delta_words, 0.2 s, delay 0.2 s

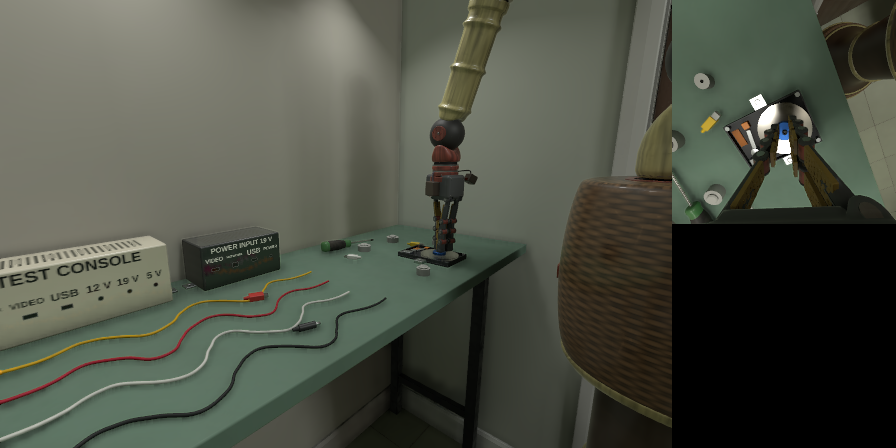R 273 221 828, 0 100 0, 35 0 -94, 14. Camera 1083, 0 19 98, 100 2 0

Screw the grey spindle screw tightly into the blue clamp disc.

R left 3 away 4 ccw 52
